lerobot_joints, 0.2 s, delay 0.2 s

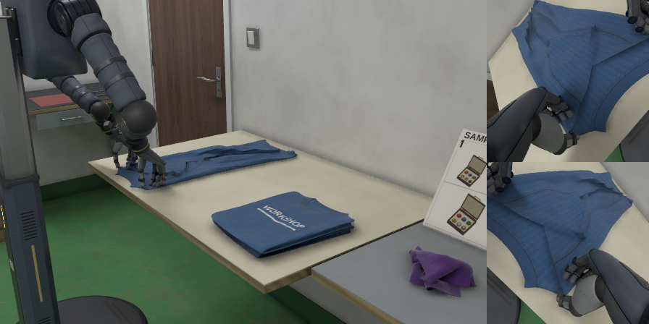R joints 13 40 -77 109 -3 -63 71, 285 -117 822, -20 -4 -98, 96 20 -21, 24, tips 15 27 124, 22 66 125, 4 66 125, -12 67 121, -28 69 109. L joints 24 41 -88 108 1 -60 73, 298 121 822, -19 6 -98, -94 27 20, 24, tips 15 -27 124, 21 -66 126, 4 -66 126, -12 -67 122, -27 -69 109. Torso joints 899. Base. Camera -461 -1734 1489, 55 77 -32, 81 -59 -2
{"right_j1.pos": 13.2, "right_j2.pos": 39.7, "right_j3.pos": -77.5, "right_j4.pos": 108.7, "right_j5.pos": -2.9, "right_j6.pos": -63.0, "right_j7.pos": 70.8, "right_grip.pos": 25, "right_thumb_x.pos": 14.9, "right_thumb_y.pos": 26.8, "right_thumb_z.pos": 124.3, "right_index_x.pos": 21.7, "right_index_y.pos": 65.6, "right_index_z.pos": 125.3, "right_middle_x.pos": 4.1, "right_middle_y.pos": 66.3, "right_middle_z.pos": 125.1, "right_ring_x.pos": -12.2, "right_ring_y.pos": 66.7, "right_ring_z.pos": 121.5, "right_little_x.pos": -27.8, "right_little_y.pos": 69.2, "right_little_z.pos": 109.0, "left_j1.pos": 23.5, "left_j2.pos": 41.4, "left_j3.pos": -87.9, "left_j4.pos": 107.9, "left_j5.pos": 0.6, "left_j6.pos": -59.7, "left_j7.pos": 73.3, "left_grip.pos": 25, "left_thumb_x.pos": 15.2, "left_thumb_y.pos": -27.1, "left_thumb_z.pos": 124.1, "left_index_x.pos": 21.0, "left_index_y.pos": -66.0, "left_index_z.pos": 125.9, "left_middle_x.pos": 4.4, "left_middle_y.pos": -66.3, "left_middle_z.pos": 125.6, "left_ring_x.pos": -12.3, "left_ring_y.pos": -66.9, "left_ring_z.pos": 121.6, "left_little_x.pos": -27.3, "left_little_y.pos": -68.7, "left_little_z.pos": 109.4, "t1.pos": 898.9, "forward.pos": 0.0, "left.pos": 0.0, "turn_left.pos": 0.0}

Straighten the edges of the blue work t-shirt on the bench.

{"right_j1.pos": 12.8, "right_j2.pos": 39.9, "right_j3.pos": -77.6, "right_j4.pos": 108.8, "right_j5.pos": -3.2, "right_j6.pos": -62.9, "right_j7.pos": 70.9, "right_grip.pos": 26, "right_thumb_x.pos": 15.3, "right_thumb_y.pos": 26.9, "right_thumb_z.pos": 123.9, "right_index_x.pos": 20.7, "right_index_y.pos": 66.4, "right_index_z.pos": 126.1, "right_middle_x.pos": 3.2, "right_middle_y.pos": 66.9, "right_middle_z.pos": 126.1, "right_ring_x.pos": -12.6, "right_ring_y.pos": 67.1, "right_ring_z.pos": 121.1, "right_little_x.pos": -27.9, "right_little_y.pos": 69.4, "right_little_z.pos": 109.0, "left_j1.pos": 23.1, "left_j2.pos": 41.6, "left_j3.pos": -88.0, "left_j4.pos": 108.1, "left_j5.pos": 0.4, "left_j6.pos": -59.8, "left_j7.pos": 73.5, "left_grip.pos": 25, "left_thumb_x.pos": 15.1, "left_thumb_y.pos": -27.2, "left_thumb_z.pos": 124.1, "left_index_x.pos": 21.5, "left_index_y.pos": -66.9, "left_index_z.pos": 124.8, "left_middle_x.pos": 4.5, "left_middle_y.pos": -66.3, "left_middle_z.pos": 125.6, "left_ring_x.pos": -12.3, "left_ring_y.pos": -66.5, "left_ring_z.pos": 121.8, "left_little_x.pos": -27.3, "left_little_y.pos": -68.9, "left_little_z.pos": 109.4, "t1.pos": 898.8, "forward.pos": 0.0, "left.pos": 0.0, "turn_left.pos": 0.0}
